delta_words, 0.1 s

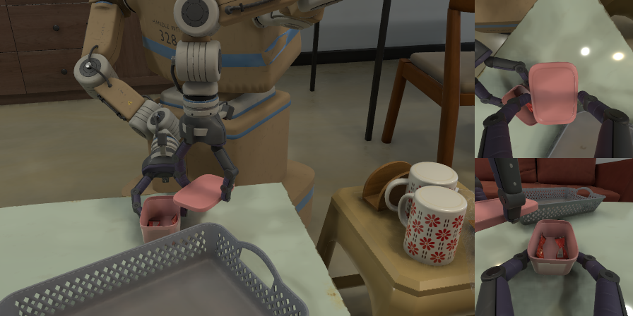R -151 494 740, 7 38 -92, -100 0 -8, 62, tips 0 -41 146, 0 37 147. L -63 424 714, 0 100 0, 85 0 -53, 75, tips 0 47 146, 0 -45 146. Camera 519, 0 45 89, 100 1 0

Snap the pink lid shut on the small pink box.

R right 0 close 15t500512498i500482497 L left 19 ccw 9 close 15t500494500i500510499
